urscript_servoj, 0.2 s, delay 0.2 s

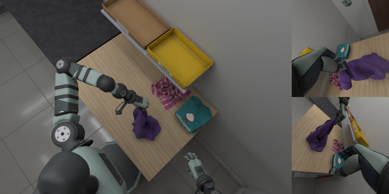R joints 93 74 117 125 70 -23 -89, 399 -206 1151, 3 8 -100, 45 89 9, 50, tips 13 8 105, 18 71 105, 3 71 105, -10 71 102. L joints 97 64 104 135 65 0 -58, 405 140 1109, 0 -9 -100, -71 70 -6, 0, tips 13 -31 106, 18 -43 106, 4 -41 106, -10 -39 102. Torso joints 819. Base. Camera 242 -19 1963, 24 22 -95, 78 -62 6
servoj([1.6240, 1.2833, 2.0465, 2.1867, 1.2282, -0.4048, -1.5467]) # right
rq_move(97) # right
set_thumb([0.013, 0.008, 0.105]) # right
set_index([0.018, 0.071, 0.105]) # right
set_middle([0.003, 0.071, 0.105]) # right
set_ring([-0.010, 0.071, 0.102]) # right
servoj([1.6964, 1.1221, 1.8226, 2.3620, 1.1356, 0.0026, -1.0111]) # left
rq_move(255) # left
set_thumb([0.013, -0.031, 0.106]) # left
set_index([0.018, -0.043, 0.106]) # left
set_middle([0.004, -0.041, 0.106]) # left
set_ring([-0.010, -0.039, 0.102]) # left
set_torso([0.819])
set_base([0.000, 0.000, 0.0000])

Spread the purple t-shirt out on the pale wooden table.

rq_move(95) # right
set_ring([-0.010, 0.072, 0.102]) # right
servoj([1.7388, 1.2597, 1.8585, 2.3732, 1.1121, -0.0664, -1.0489]) # left
rq_move(254) # left
set_thumb([0.017, -0.067, 0.086]) # left
set_index([0.015, -0.021, 0.095]) # left
set_middle([0.004, -0.030, 0.100]) # left
set_ring([-0.010, -0.038, 0.102]) # left
set_base([0.000, 0.000, 0.0001])
